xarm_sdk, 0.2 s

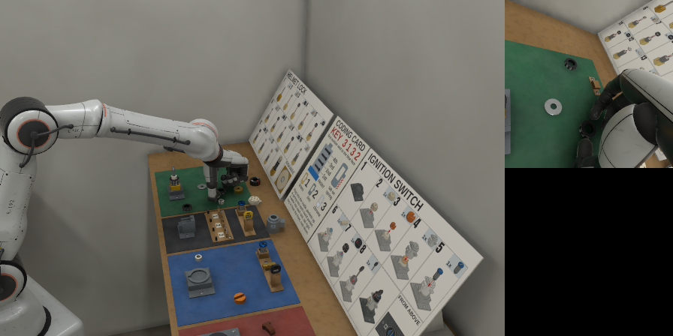R 703 -96 -2, 3 1 -100, 96 26 3, 22, tips 24 36 154, 24 97 156, 9 62 105, -14 57 94, -30 56 84. Base. Camera -207 -997 800, 66 57 -49, 64 -76 -1
arm.set_servo_cartesian([702.8, -96.4, -2.1, 178.3, -0.1, 105.2])
arm.set_gripper_position(135)
arm.move_thumb(23.6, 36.3, 154.5)
arm.move_index(24.0, 96.5, 156.4)
arm.move_middle(9.2, 61.9, 105.2)
arm.move_ring(-14.0, 56.9, 94.0)
arm.move_little(-30.3, 55.7, 84.2)
base.move(0.0, 0.0, 0.0)

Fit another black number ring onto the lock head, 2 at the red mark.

arm.set_servo_cartesian([702.7, -95.9, -3.2, 178.3, -0.1, 105.2])
arm.set_gripper_position(115)
arm.move_thumb(24.6, 39.3, 154.4)
arm.move_index(24.0, 93.5, 156.4)
arm.move_middle(9.2, 61.9, 105.4)
arm.move_ring(-14.1, 56.9, 93.7)
arm.move_little(-30.0, 55.6, 84.0)
base.move(-0.1, 0.1, 0.0)
